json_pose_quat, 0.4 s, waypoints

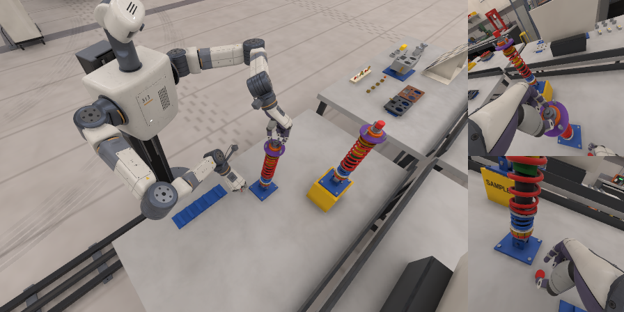R 517 34 56, 12 32 -94, 94 -34 0, 21, tips 15 22 124, 15 72 125, 6 43 74, -10 40 66, -21 39 60. L 609 103 366, 5 -25 -97, -98 -18 0, 12, tips 15 -28 124, 15 -67 126, 6 -43 74, -10 -40 66, -21 -39 59. Base. Camera 721 -455 987, -28 54 -80, 87 49 3
{"right": {"position": [0.517, 0.034, 0.056], "rotation": [0.098, -0.807, -0.564, -0.144], "gripper": 0.021, "thumb": [0.015, 0.022, 0.124], "index": [0.015, 0.072, 0.125], "middle": [0.006, 0.043, 0.074], "ring": [-0.010, 0.040, 0.066], "little": [-0.021, 0.039, 0.060]}, "left": {"position": [0.609, 0.103, 0.366], "rotation": [0.082, 0.761, -0.636, 0.099], "gripper": 0.012, "thumb": [0.015, -0.028, 0.124], "index": [0.015, -0.067, 0.126], "middle": [0.006, -0.043, 0.074], "ring": [-0.010, -0.040, 0.066], "little": [-0.021, -0.039, 0.059]}, "base": [0.000, 0.000, 0.000]}

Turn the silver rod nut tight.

{"right": {"thumb": [0.015, 0.021, 0.124], "middle": [0.006, 0.043, 0.075], "ring": [-0.010, 0.040, 0.067], "little": [-0.022, 0.039, 0.059]}, "left": {"position": [0.610, 0.103, 0.367], "rotation": [0.063, 0.860, -0.493, 0.114], "gripper": 0.000, "thumb": [0.016, -0.037, 0.122], "index": [0.017, -0.056, 0.123], "middle": [0.006, -0.043, 0.072], "ring": [-0.010, -0.040, 0.064], "little": [-0.021, -0.039, 0.058]}}
